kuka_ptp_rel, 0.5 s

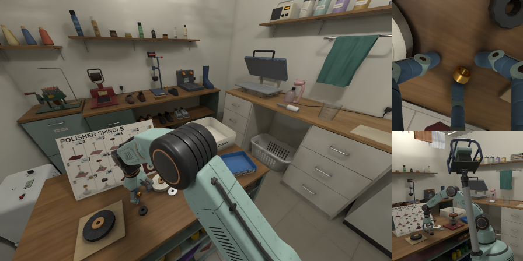R joints -21 32 83 -5 54 -64, 511 200 14, 0 0 -100, 4 100 0, 48, tips 0 -34 146, 28 16 146, -25 15 146. Torso joints 162. Base. Camera 57 163 613, 72 -44 -54, -52 -85 0

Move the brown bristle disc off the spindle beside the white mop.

PTP_REL {A1 1.00, A2 0.04, A3 -1.80, A4 0.31, A5 1.68, A6 -1.28}
GRIP(47.2)
SET_thumb({thumb_x 0.0, thumb_y 7.9, thumb_z 1.2})
SET_index({index_x -7.7, index_y -4.8, index_z 1.1})
SET_middle({middle_x 2.5, middle_y -1.7, middle_z -0.1})
